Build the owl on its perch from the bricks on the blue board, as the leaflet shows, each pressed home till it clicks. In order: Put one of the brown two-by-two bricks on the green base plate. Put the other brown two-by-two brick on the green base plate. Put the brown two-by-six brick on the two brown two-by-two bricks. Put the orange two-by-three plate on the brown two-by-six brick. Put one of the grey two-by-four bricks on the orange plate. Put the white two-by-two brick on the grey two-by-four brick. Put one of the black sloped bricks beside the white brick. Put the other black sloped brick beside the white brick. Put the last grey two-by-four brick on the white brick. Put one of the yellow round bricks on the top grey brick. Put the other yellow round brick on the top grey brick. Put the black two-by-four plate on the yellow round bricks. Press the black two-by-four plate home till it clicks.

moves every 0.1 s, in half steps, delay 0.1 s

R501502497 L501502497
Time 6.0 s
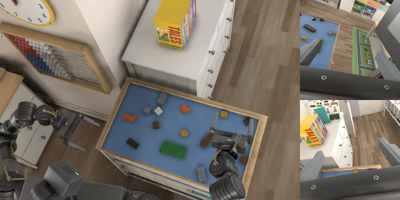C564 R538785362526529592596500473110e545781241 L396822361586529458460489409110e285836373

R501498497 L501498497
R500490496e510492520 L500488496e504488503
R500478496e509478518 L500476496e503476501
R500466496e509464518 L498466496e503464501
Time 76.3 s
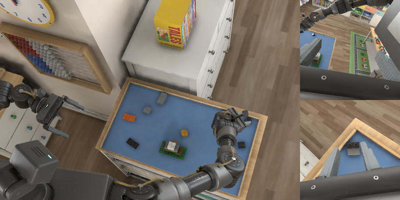C564 R567889398562573528541500409042e526803319 L396774361586529458460489409110e285789373

R521508501499518498500
hold
hold
R498498496502500499500
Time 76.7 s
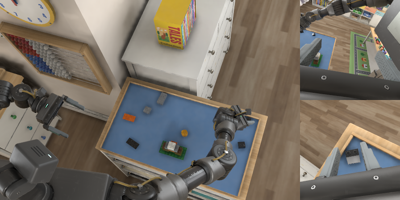C564 R570890399565572523534499406042e522804323 L396774361586528458460489409110e285789373

hold
hold
hold
hold
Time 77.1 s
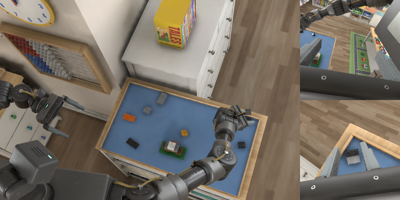C564 R569890399565572523534500406042e522804323 L396774361586528458460489409110e285789373

hold
hold
hold
hold
R497516495
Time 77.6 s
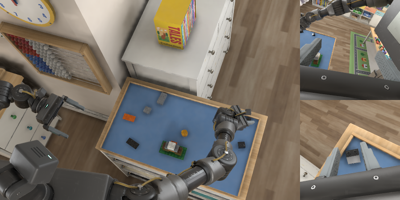C564 R569890399565572523534500406042e522804323 L396774361586528458460489409110e285789373

R497532495
R496540496
R496534497
R497520495
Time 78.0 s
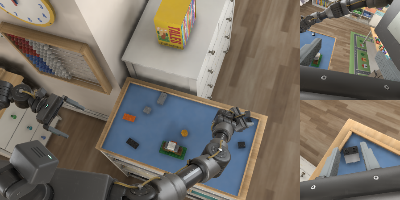C564 R569897399565572523534500406042e517807326 L396774361586528458460489409110e285789373

hold
hold
R497498495501500502460
R497498495501500502460
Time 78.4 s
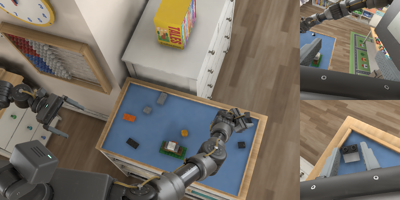C564 R569899399565572523534500406042e514808329 L396774360586528458460489409110e285789373

R497496495500500500460
R497496495
R497498495500500500490
R497498495500500500490
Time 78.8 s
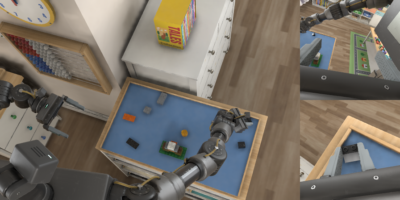C564 R569899399565572523534500406031e514808329 L396774361586528458460489409110e285789373

R497498495500500500490
hold
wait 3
R497474495500498500500
R493450495500496500500
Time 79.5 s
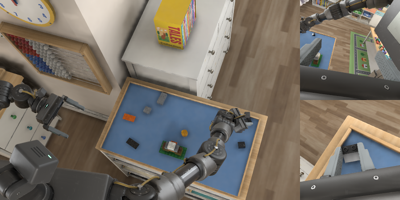C564 R569899399565572523534500406031e514808329 L396774361586528458460489409110e285789373

R484446490500484500500
R466460486501470502500
R455474482501462502500
R452482484500462500500
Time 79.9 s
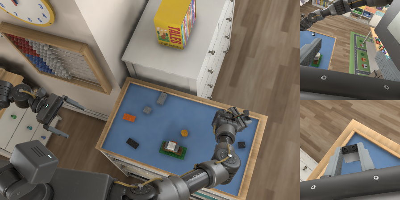C564 R564889397561572533547500412031e530801314 L396774360586528458460489409110e285789373

R451490482500460500500
R452490484500462500500
R451490482500462500500
R451488482500460500500
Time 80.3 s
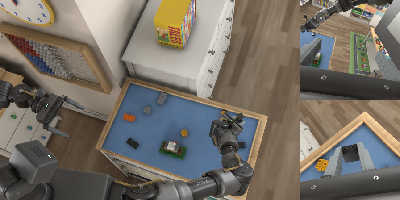C564 R555886395551572546567500426031e535797308 L396774361586528458460489409110e285789373

R453488481501460502500
R451488482501462502500
R451490482500462500500
R451488482500462500500
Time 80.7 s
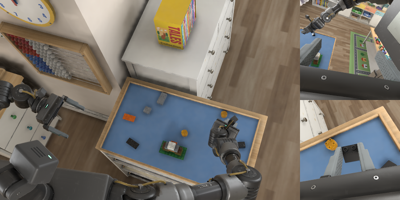C564 R545883392536573558585500447031e541792301 L396774360586528458460489409110e285789373

R451488482500460500500
R450488480501460502500
R450488480501462502500
R452490480500462500500
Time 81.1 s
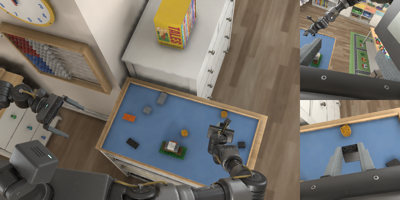C564 R535881388519573566596500473031e544788296 L396774361586528458460489409110e285789373

R450490480500462500500
R448488481500460500500
R449488479501462502500
R452488480501462502500
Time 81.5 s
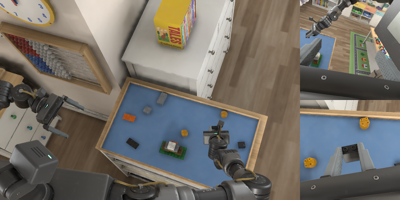C564 R524878385500573569600500500031e546784293 L396774361586528458460489409110e285789373

R451488478501462502500
R449488479500462500500
R450490476500462500500
R450490476500462500500
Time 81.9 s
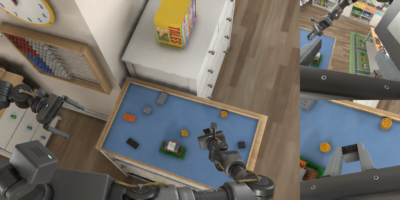C564 R512875380479572566595500531031e548780291 L396774360586528458460489409110e285789373

R450492476500462500500
R450494476500460500500
R452496475498460501500e497496526
R453498477498462501500e496496529
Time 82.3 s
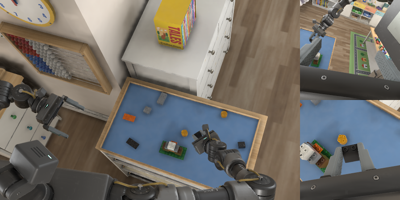C564 R502873375462572557583499556031e548778293 L396774360586528458460489409110e285789373

R452500475501462502500e495502530
R452504475501462502500
R452510475500462500500
R453512474500462500500
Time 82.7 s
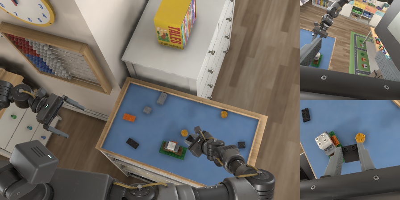C564 R492873371447572545565500576031e548778297 L396774361586528458460489409110e285789373

R453516472500462500500
R456516475500464500500
R462516477497470499500
R471512483500476500500
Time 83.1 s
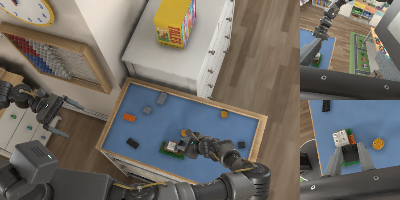C564 R483876365437572529542500591031e545781303 L396774361586528458460489409110e285789373

R486506489500486500500
hold
hold
hold
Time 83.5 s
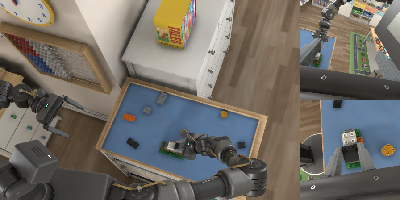C564 R480877364435572524535500594031e545781305 L396774360586528458460489409110e285789373

R499502498
hold
hold
R499504498
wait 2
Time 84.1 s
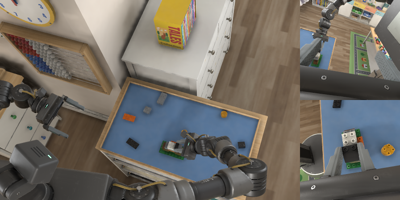C564 R480878364435572524535500594031e544782305 L396774361586528458460489409110e285789373

hold
R497504499
R496508500
R496510500
R496510500
